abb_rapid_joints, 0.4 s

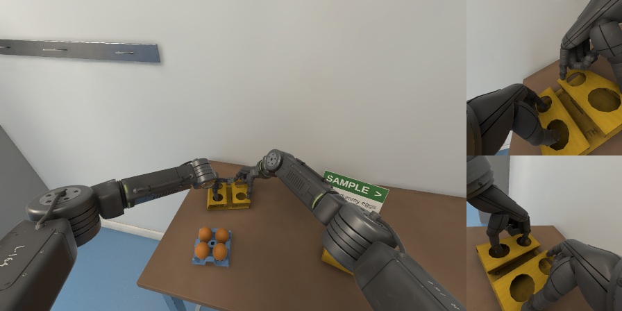R joints 70 1 -64 30 87 -51 -12, 675 31 41, -20 30 -93, 83 56 0, 61, tips 13 -11 103, 13 89 104, 5 37 63, -8 33 55, -18 33 51. L joints 74 30 -90 78 45 -57 73, 655 122 33, 2 -12 -99, -99 -16 0, 28, tips 13 -11 105, 13 -68 105, 5 -37 63, -8 -34 56, -18 -33 50. Torso joints 733. Base. Camera 142 9 569, 81 8 -58, 10 -100 0
T_ROB_R: MoveAbsJ [69.6,1.1,-64.3,30.1,86.7,-50.9,-12.1], vmax, fine, tool0;
T_ROB_R: g_MoveTo 61.1;
T_ROB_R: Set_thumb [13.1,-10.8,103.0];
T_ROB_R: Set_index [12.7,89.2,103.7];
T_ROB_R: Set_middle [5.1,36.5,62.9];
T_ROB_R: Set_ring [-8.4,33.3,55.4];
T_ROB_R: Set_little [-18.2,32.9,50.6];
T_ROB_L: MoveAbsJ [74.1,29.6,-89.7,77.5,44.6,-57.4,73.0], vmax, fine, tool0;
T_ROB_L: g_MoveTo 28.4;
T_ROB_L: Set_thumb [12.9,-11.0,104.5];
T_ROB_L: Set_index [12.9,-67.6,105.5];
T_ROB_L: Set_middle [5.1,-36.6,62.8];
T_ROB_L: Set_ring [-8.2,-33.7,55.9];
T_ROB_L: Set_little [-18.0,-32.9,50.4];
Set_torso [732.7];
Set_base [0.0,0.0,0.0];

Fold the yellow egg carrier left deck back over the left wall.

T_ROB_R: MoveAbsJ [69.7,-2.2,-62.8,23.0,88.0,-50.2,-17.2], vmax, fine, tool0;
T_ROB_R: g_MoveTo 60.0;
T_ROB_R: Set_thumb [13.0,-10.4,103.1];
T_ROB_R: Set_index [12.5,89.3,103.3];
T_ROB_R: Set_middle [5.3,36.5,63.2];
T_ROB_R: Set_ring [-8.5,33.2,55.4];
T_ROB_R: Set_little [-17.6,32.9,50.9];
T_ROB_L: MoveAbsJ [73.7,30.3,-89.6,77.3,44.8,-56.6,72.3], vmax, fine, tool0;
T_ROB_L: g_MoveTo 28.8;
T_ROB_L: Set_thumb [13.0,-10.7,104.5];
T_ROB_L: Set_index [12.9,-68.0,105.5];
T_ROB_L: Set_middle [5.1,-36.6,63.0];
T_ROB_L: Set_ring [-8.3,-33.1,55.3];
T_ROB_L: Set_little [-17.9,-32.9,50.5];
